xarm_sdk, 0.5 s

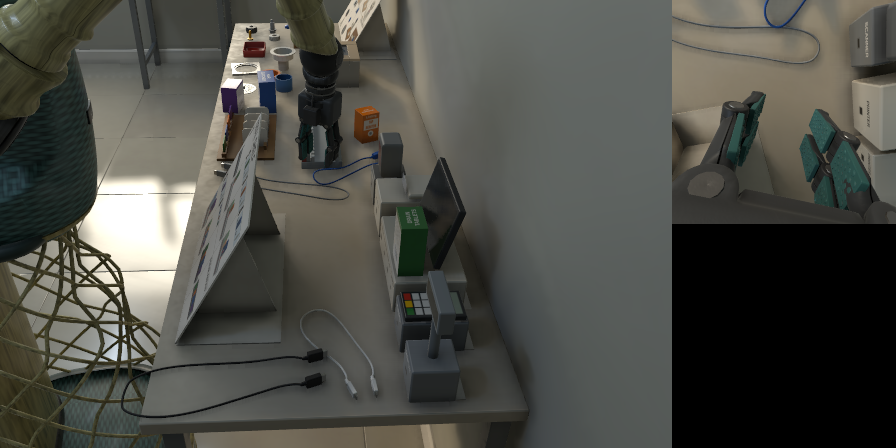R 658 -3 171, -1 8 -100, 78 -62 -6, 50. Base. Camera 393 -1217 853, 20 79 -58, 97 -24 1
arm.set_servo_cartesian([657.5, -2.7, 170.6, -176.6, -3.3, 51.4])
arm.set_gripper_position(380)
base.move(0.0, 0.0, 0.0)

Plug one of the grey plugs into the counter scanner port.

arm.set_servo_cartesian([605.8, 102.7, 163.1, -176.1, -6.5, 89.0])
base.move(0.1, 0.0, 0.0)
